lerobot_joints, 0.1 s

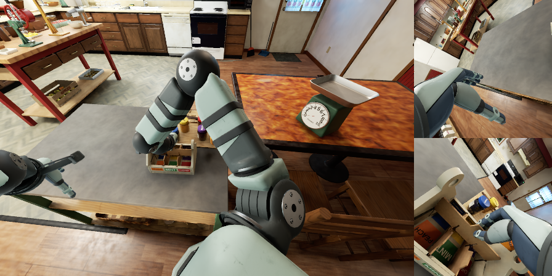R joints 129 16 32 116 68 12 48, 495 -273 116, 6 -8 -99, 62 -78 10, 0, tips 12 33 105, 19 45 106, 6 44 105, -9 36 47. L joints 153 7 47 109 45 -13 7, 499 49 280, 0 0 -100, -100 0 0, 81, tips 13 10 103, 18 -89 104, 3 -89 105, -11 -90 102. Torso joints 669. Base. Head -50 48. Camera 105 -61 641, 43 -51 -74, -77 -64 0
{"right_j1.pos": 129.0, "right_j2.pos": 16.1, "right_j3.pos": 32.2, "right_j4.pos": 115.8, "right_j5.pos": 68.0, "right_j6.pos": 11.7, "right_j7.pos": 48.2, "right_grip.pos": 0, "right_thumb_x.pos": 12.1, "right_thumb_y.pos": 32.9, "right_thumb_z.pos": 104.6, "right_index_x.pos": 19.5, "right_index_y.pos": 44.9, "right_index_z.pos": 105.7, "right_middle_x.pos": 5.8, "right_middle_y.pos": 44.5, "right_middle_z.pos": 105.5, "right_ring_x.pos": -8.5, "right_ring_y.pos": 35.9, "right_ring_z.pos": 47.4, "left_j1.pos": 152.8, "left_j2.pos": 7.1, "left_j3.pos": 47.1, "left_j4.pos": 109.2, "left_j5.pos": 45.5, "left_j6.pos": -12.6, "left_j7.pos": 7.2, "left_grip.pos": 100, "left_thumb_x.pos": 12.6, "left_thumb_y.pos": 10.3, "left_thumb_z.pos": 103.3, "left_index_x.pos": 17.8, "left_index_y.pos": -89.0, "left_index_z.pos": 104.3, "left_middle_x.pos": 3.4, "left_middle_y.pos": -89.5, "left_middle_z.pos": 105.3, "left_ring_x.pos": -10.6, "left_ring_y.pos": -90.1, "left_ring_z.pos": 102.1, "t1.pos": 669.4, "forward.pos": 0.0, "left.pos": 0.0, "turn_left.pos": 0.0, "pan.pos": -50.0, "tilt.pos": 48.0}

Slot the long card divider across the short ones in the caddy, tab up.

{"right_j1.pos": 127.1, "right_j2.pos": 15.7, "right_j3.pos": 31.7, "right_j4.pos": 115.5, "right_j5.pos": 67.4, "right_j6.pos": 13.4, "right_j7.pos": 49.4, "right_grip.pos": 0, "right_thumb_x.pos": 12.3, "right_thumb_y.pos": 40.3, "right_thumb_z.pos": 102.3, "right_index_x.pos": 18.7, "right_index_y.pos": 41.3, "right_index_z.pos": 104.4, "right_middle_x.pos": 5.3, "right_middle_y.pos": 40.2, "right_middle_z.pos": 103.5, "right_ring_x.pos": -8.5, "right_ring_y.pos": 36.0, "right_ring_z.pos": 47.3, "left_j1.pos": 152.8, "left_j2.pos": 7.1, "left_j3.pos": 47.1, "left_j4.pos": 109.2, "left_j5.pos": 45.5, "left_j6.pos": -12.6, "left_j7.pos": 7.2, "left_grip.pos": 100, "left_thumb_x.pos": 12.6, "left_thumb_y.pos": 10.3, "left_thumb_z.pos": 103.3, "left_index_x.pos": 17.8, "left_index_y.pos": -89.0, "left_index_z.pos": 104.3, "left_middle_x.pos": 3.4, "left_middle_y.pos": -89.5, "left_middle_z.pos": 105.3, "left_ring_x.pos": -10.6, "left_ring_y.pos": -90.1, "left_ring_z.pos": 102.1, "t1.pos": 669.4, "forward.pos": 0.1, "left.pos": 0.1, "turn_left.pos": 0.0, "pan.pos": -49.9, "tilt.pos": 48.0}
